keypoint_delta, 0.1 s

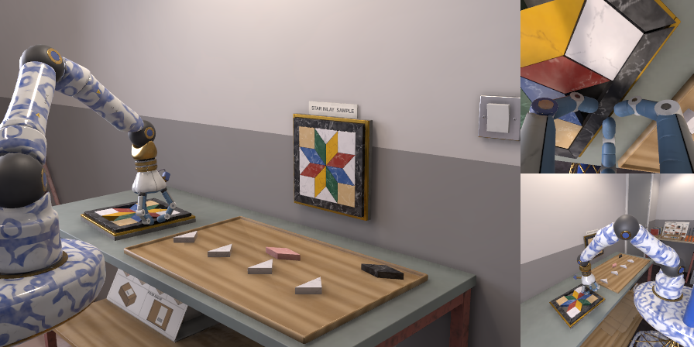R -307 470 1508, 8 99 -8, 61 -11 -79, 22, tips 0 -22 133, 14 11 131, -14 11 132. Base. Camera 491, -1 22 98, 100 2 0

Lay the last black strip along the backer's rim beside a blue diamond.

R502499500507499489489502512t500507496i497496498m504495496 B500500500
